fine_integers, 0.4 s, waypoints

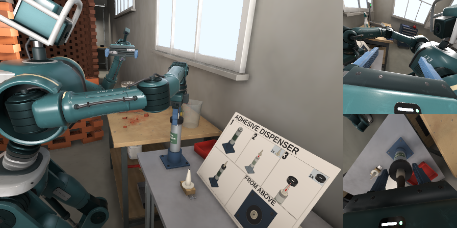R 510 16 208, 0 0 -100, 44 90 0, 66. L 298 170 455, -11 -99 -11, -99 11 2, 110. Base. Camera 235 -826 543, 27 90 -33, 96 -27 5
51001,1557,20755,-7073,-30596,-27,6629,29834,16965,45514,12167,-13311,10601,11000,0,0,0

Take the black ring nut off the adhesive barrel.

50968,1580,20719,-5498,-30926,-77,4529,29854,16941,45520,12168,-13312,10600,11000,-56,5,3
